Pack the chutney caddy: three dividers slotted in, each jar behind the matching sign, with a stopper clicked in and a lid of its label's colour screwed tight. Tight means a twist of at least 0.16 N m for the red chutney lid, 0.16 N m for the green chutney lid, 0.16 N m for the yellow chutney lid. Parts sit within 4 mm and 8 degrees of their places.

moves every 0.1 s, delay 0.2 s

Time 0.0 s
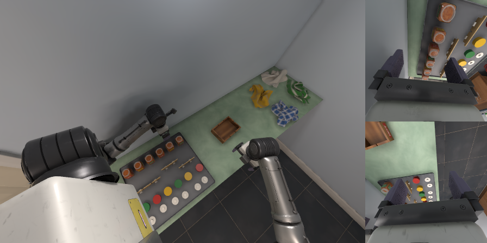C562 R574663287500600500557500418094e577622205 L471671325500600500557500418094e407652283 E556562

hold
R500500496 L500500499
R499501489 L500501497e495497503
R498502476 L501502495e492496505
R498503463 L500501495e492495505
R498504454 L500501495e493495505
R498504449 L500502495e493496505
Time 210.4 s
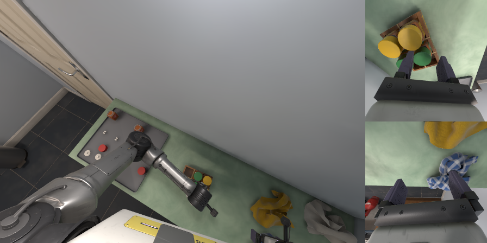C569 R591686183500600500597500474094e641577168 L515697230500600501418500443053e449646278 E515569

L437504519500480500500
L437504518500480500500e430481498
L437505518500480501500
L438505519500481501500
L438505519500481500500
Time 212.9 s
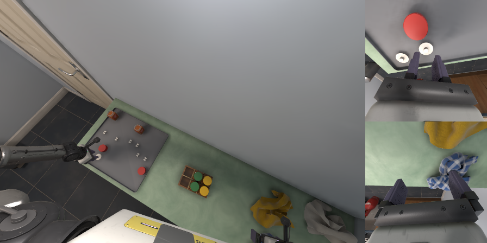C569 R591686183500600500597500474094e641577168 L366712274500600500562500421030e350588254 E515569

L500501500
hold
hold
hold
L500504500
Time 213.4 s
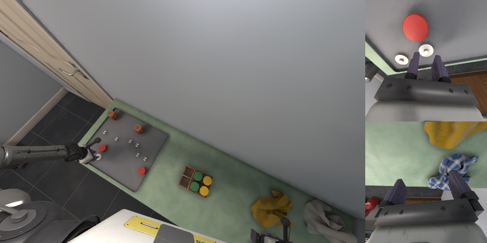C569 R591686183500600500597500474094e641577168 L366713275500600500562500421030e351589255 E515569

L500510500
L500515499
L501518499e507514509
L500516500
L501511502
L499506499
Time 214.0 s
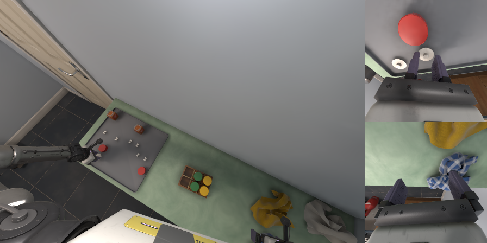C569 R591686183500600500597500474094e641577168 L366719274500600500562500421030e353594257 E515569

hold
hold
L500499501500500500470
hold
L500500500
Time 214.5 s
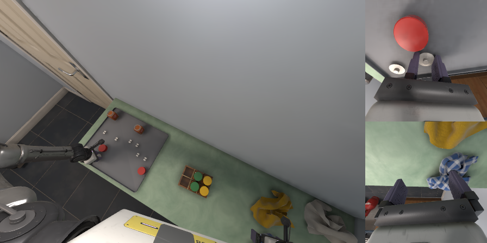C569 R591686183500600500597500474094e641577168 L366722274500600500562500421030e354596258 E515569

hold
hold
hold
hold
hold
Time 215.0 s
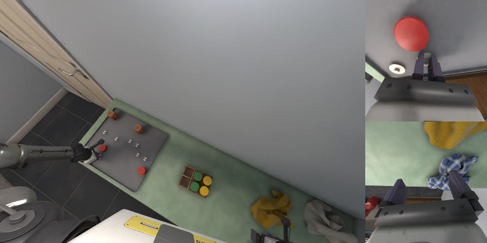C569 R591686183500600500597500474094e641577168 L366722274500600500562500421012e354596258 E515569

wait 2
L500492500
L502484501
L508476507500496500500
L519473514500492500500
L534475524500487500500
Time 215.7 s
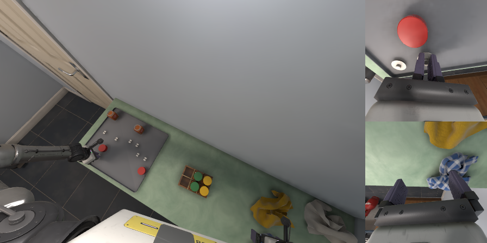C569 R591686183500600500597500474094e641577168 L367717275500600500562500422012e353594257 E515569

L545480532500483500500
L551482536500481500500
L552482537500480500500
L552481537500479500500
L552481537500479500500
